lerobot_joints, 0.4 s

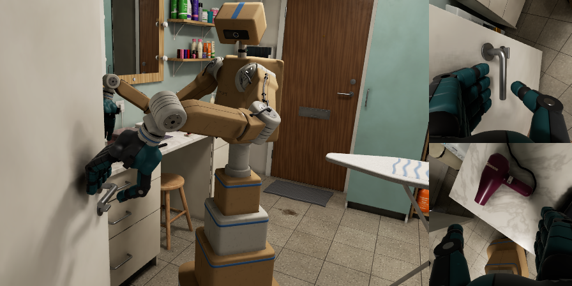R joints 41 21 87 31 -106 120, 651 -248 177, 28 15 -95, -23 -95 -22, 156, tips 0 -96 181, 43 93 184, 14 93 184, -14 93 184, -43 93 184. L joints 29 69 60 -89 83 139, 591 602 256, 47 -36 -80, -77 27 -58, 43, tips 0 36 180, 43 -33 184, 14 -33 184, -14 -33 184, -43 -33 184. Torso joints 554. Camera 598 1483 621, -29 -92 -27, -96 29 5
{"right_j1.pos": 40.5, "right_j2.pos": 21.4, "right_j3.pos": 86.6, "right_j4.pos": 30.5, "right_j5.pos": -106.1, "right_j6.pos": 120.1, "right_grip.pos": 100, "right_thumb_x.pos": 0.0, "right_thumb_y.pos": -95.8, "right_thumb_z.pos": 180.6, "right_index_x.pos": 42.7, "right_index_y.pos": 92.9, "right_index_z.pos": 183.7, "right_middle_x.pos": 14.2, "right_middle_y.pos": 92.9, "right_middle_z.pos": 183.7, "right_ring_x.pos": -14.2, "right_ring_y.pos": 92.9, "right_ring_z.pos": 183.7, "right_little_x.pos": -42.7, "right_little_y.pos": 92.9, "right_little_z.pos": 183.7, "left_j1.pos": 29.0, "left_j2.pos": 68.8, "left_j3.pos": 59.6, "left_j4.pos": -89.2, "left_j5.pos": 83.2, "left_j6.pos": 139.2, "left_grip.pos": 28, "left_thumb_x.pos": 0.0, "left_thumb_y.pos": 36.0, "left_thumb_z.pos": 180.4, "left_index_x.pos": 42.7, "left_index_y.pos": -33.0, "left_index_z.pos": 184.0, "left_middle_x.pos": 14.2, "left_middle_y.pos": -33.0, "left_middle_z.pos": 184.0, "left_ring_x.pos": -14.2, "left_ring_y.pos": -33.0, "left_ring_z.pos": 184.0, "left_little_x.pos": -42.7, "left_little_y.pos": -33.0, "left_little_z.pos": 184.0, "t1.pos": 553.6}

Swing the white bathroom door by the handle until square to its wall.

{"right_j1.pos": 40.7, "right_j2.pos": 21.2, "right_j3.pos": 86.2, "right_j4.pos": 30.5, "right_j5.pos": -106.0, "right_j6.pos": 120.0, "right_grip.pos": 100, "right_thumb_x.pos": 0.0, "right_thumb_y.pos": -95.8, "right_thumb_z.pos": 180.6, "right_index_x.pos": 42.7, "right_index_y.pos": 92.8, "right_index_z.pos": 183.7, "right_middle_x.pos": 14.2, "right_middle_y.pos": 92.8, "right_middle_z.pos": 183.7, "right_ring_x.pos": -14.2, "right_ring_y.pos": 92.8, "right_ring_z.pos": 183.7, "right_little_x.pos": -42.7, "right_little_y.pos": 92.8, "right_little_z.pos": 183.7, "left_j1.pos": 28.4, "left_j2.pos": 67.8, "left_j3.pos": 59.7, "left_j4.pos": -89.7, "left_j5.pos": 82.0, "left_j6.pos": 138.7, "left_grip.pos": 21, "left_thumb_x.pos": 0.0, "left_thumb_y.pos": 31.0, "left_thumb_z.pos": 180.4, "left_index_x.pos": 42.7, "left_index_y.pos": -27.0, "left_index_z.pos": 184.0, "left_middle_x.pos": 14.2, "left_middle_y.pos": -27.0, "left_middle_z.pos": 184.0, "left_ring_x.pos": -14.2, "left_ring_y.pos": -27.0, "left_ring_z.pos": 184.0, "left_little_x.pos": -42.7, "left_little_y.pos": -27.0, "left_little_z.pos": 184.0, "t1.pos": 553.6}
